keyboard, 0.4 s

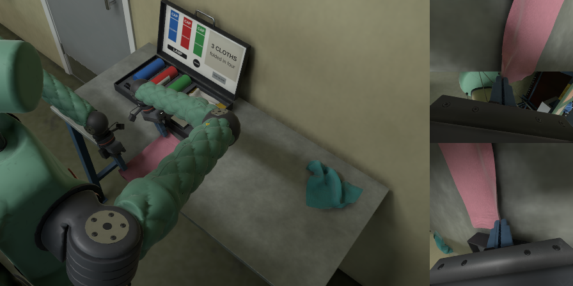R -166 1294 1042, 38 87 -32, -66 50 56, 2. L -308 1294 872, 39 87 -32, 66 -50 -56, 2. Base. Camera 1317, 3 79 61, 100 -3 0

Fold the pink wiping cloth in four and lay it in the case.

R> f1 z28 L> s1 z28
